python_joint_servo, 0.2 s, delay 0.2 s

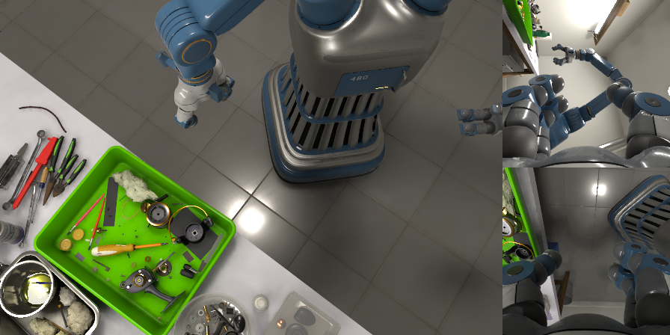R joints -38 36 -100 109 29 61 156, 320 -445 206, 0 0 -100, -70 71 0, 55, tips 0 -39 116, 15 38 118, -15 38 117. L joints 44 53 27 109 57 82 37, 418 96 197, 0 -94 34, 16 34 93, 46, tips 0 35 116, 15 -34 117, -15 -34 117. Torso joints 85. Camera 687 -402 901, -31 4 -95, 14 99 0
right.servo_j([-0.655, 0.631, -1.745, 1.909, 0.511, 1.069, 2.718])
right.gripper.move(0.055)
right.move_thumb(0.000, -0.039, 0.116)
right.move_index(0.015, 0.038, 0.118)
right.move_middle(-0.015, 0.038, 0.117)
left.servo_j([0.769, 0.932, 0.466, 1.909, 0.989, 1.429, 0.646])
left.gripper.move(0.046)
left.move_thumb(0.000, 0.035, 0.116)
left.move_index(0.015, -0.034, 0.117)
left.move_middle(-0.015, -0.034, 0.117)
torso.move(0.085)

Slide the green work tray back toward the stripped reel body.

finish()
